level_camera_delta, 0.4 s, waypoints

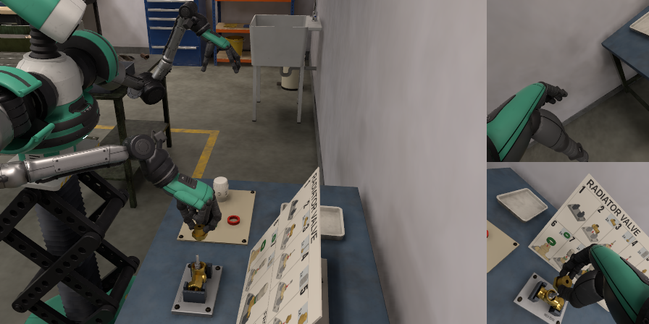R -98 561 742, 1 100 0, 100 -1 -4, 14, tips 15 32 124, 24 58 125, 5 62 126, -10 43 56, -22 42 51. L -84 427 1469, 0 100 0, -99 0 11, 96, tips 15 12 123, 21 -106 124, 4 -106 125, -13 -107 122, -28 -104 102. Base. Camera 726, 0 48 88, 100 0 0

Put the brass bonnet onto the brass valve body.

R496505480499493501486t501516495i499495498m500489495r500500500l500500500 L501500501 B500500500
